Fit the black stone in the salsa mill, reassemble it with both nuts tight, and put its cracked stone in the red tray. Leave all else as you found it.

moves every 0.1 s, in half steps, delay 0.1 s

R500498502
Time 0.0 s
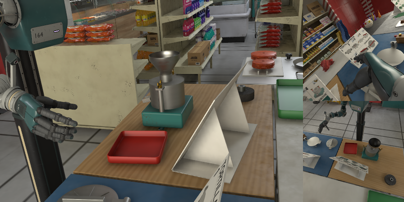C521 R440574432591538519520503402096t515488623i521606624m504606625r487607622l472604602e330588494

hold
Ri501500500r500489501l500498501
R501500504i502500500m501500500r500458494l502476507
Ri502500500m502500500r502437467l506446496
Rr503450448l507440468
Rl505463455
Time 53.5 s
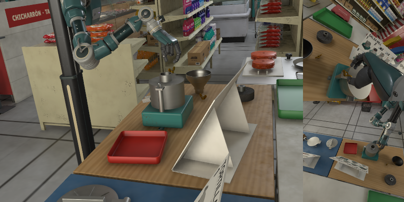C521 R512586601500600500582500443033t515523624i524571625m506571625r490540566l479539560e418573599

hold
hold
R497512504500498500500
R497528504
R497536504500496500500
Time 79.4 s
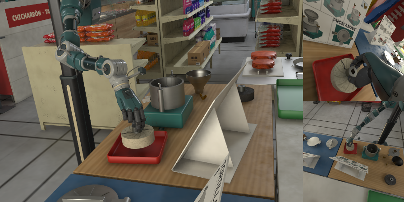C521 R472621510500600500547500412026t514526624i524567626m504567626r490543556l478542551e402567591

R497492504
R497496504
R499502506
R499504504
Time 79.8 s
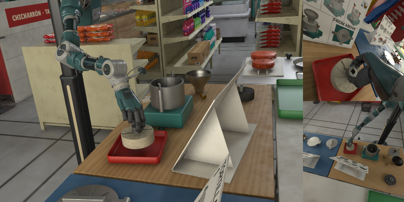C521 R472621510500600500547500412026t514526624i524567626m504567626r490543556l478542551e402567591

R497502504
R497502504
R497502504
R499500504
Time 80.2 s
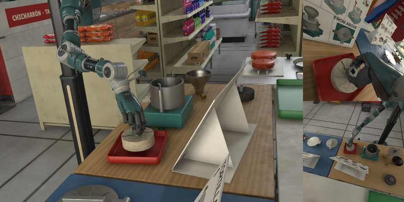C521 R472624510500600500547500412026t514526624i524567626m504567626r490543556l478542551e403568592

R497500504
R497502504
R497502504
R499500504
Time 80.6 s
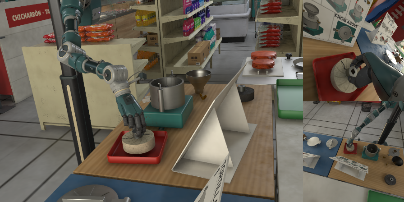C521 R472627510500600500547500412026t514526624i524567626m504567626r490543556l478542551e403568592

R499500504i496478492m502478490
R497502504
R497502504
R497502504m498480491
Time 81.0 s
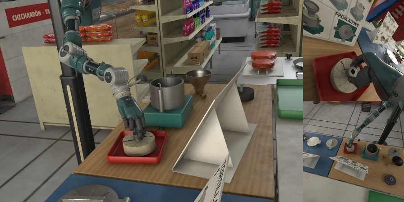C521 R473629510500600500547500412027t513526624i524567626m507568626r490543556l478542551e404568593

R497502504
R497504504
R497490504
Rt507538484i498480492m500479490
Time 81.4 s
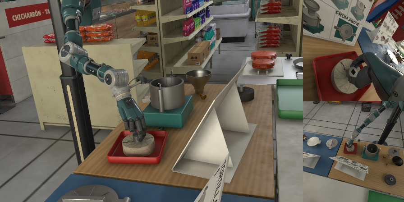C521 R473630510501600499547499412026t512525624i523566625m506568626r490543556l478542551e405568593

hold
R497490504
hold
Rm499480491
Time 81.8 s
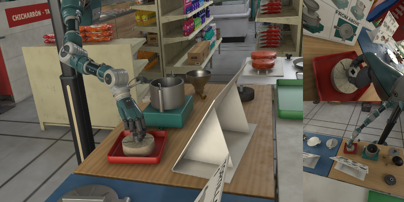C521 R472630510500600500547500412026t513525624i524566625m507567626r490543556l478542551e405569593

R497498504t503521494i498490497m500489496
Rt499500500i499500500m500499500
Rt500499500i500501500m500501500
Rt500499500i500501500m500501500
R497486506t500499500i500502500m500502500
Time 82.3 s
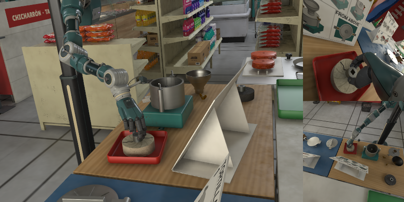C521 R473630510500600500547500412030t513523625i524568626m507569626r490543556l478542551e405568593

R497464506t500498500i500502500m500502500
R497452504t501493500i500508500m499507499r500498503l500499503
R498454502t501490500i500513500m499512499r500497504
R497468504t501490500i499512500m499511499r500498506l501498506
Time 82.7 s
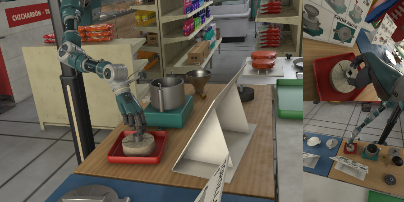C521 R472624510500600500547500412037t513520625i524571626m507573626r490542557l478541552e403568592

R497486504t501494500
Rm500502500l500500503
Rr500500502l500500502
Rr500500502
